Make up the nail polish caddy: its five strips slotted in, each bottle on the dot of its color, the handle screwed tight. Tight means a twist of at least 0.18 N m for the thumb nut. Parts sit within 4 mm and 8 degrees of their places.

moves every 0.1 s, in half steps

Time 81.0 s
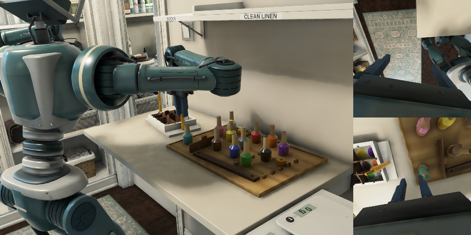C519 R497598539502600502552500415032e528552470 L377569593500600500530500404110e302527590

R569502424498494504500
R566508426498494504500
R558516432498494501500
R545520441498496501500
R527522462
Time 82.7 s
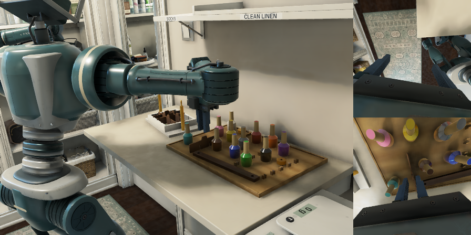C519 R515607518500600500557500418020e522549442 L377569593500600500530500404110e302527590

R500522500
R500524500
R500526500
R500528500
R500526500
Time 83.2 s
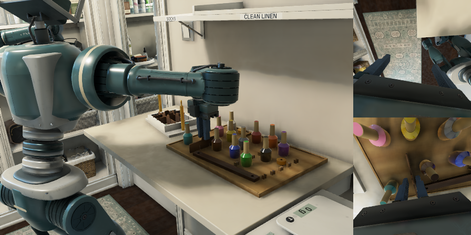C519 R515613518500600500557500418020e522550443 L377569593500600500530500404110e302527590

R500520500
R500512500
R500504500
hold
R500500500500500500480
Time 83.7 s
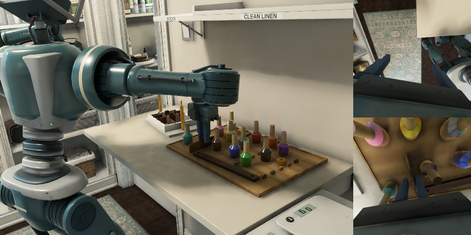C519 R515616518500600500557500418019e522551443 L377569593500600500530500404110e302527590

hold
hold
hold
R500496500
R500480500
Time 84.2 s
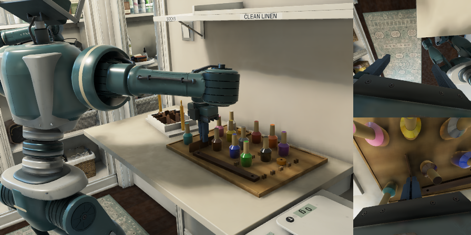C519 R515615518500600500557500418002e522551443 L377569593500600500530500404110e302527590

R499460503
R495434511
R491414523500502500500
R484408540500504500500e520490547
R475414556500504500500e524488571
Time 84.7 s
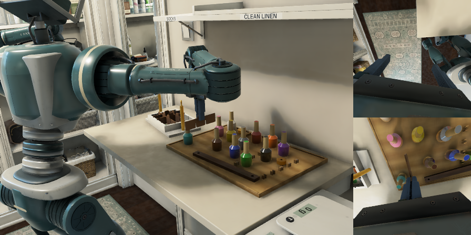C519 R512595524500600501555500417002e524549448 L377569593500600500530500404110e302527590

R468424570500504500500
R464436580500506500500
R465452584500506500500
R463468585500506500500
R461482592503506501500
